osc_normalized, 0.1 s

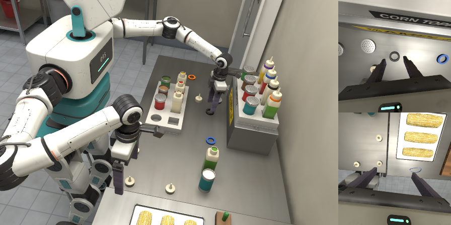R 360 -345 1057, 0 0 -100, 0 -100 0, 128. L 597 292 893, -1 0 -100, 32 -95 0, 64. Base. Camera 526 -849 1780, -9 75 -66, 97 21 11

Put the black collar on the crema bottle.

[0.000, 0.000, 0.000, 0.000, 0.000, 0.000, -1.00, -0.001, 0.005, -0.006, 0.000, 0.000, 0.000, 0.01, 0.000, 0.000, 0.000]
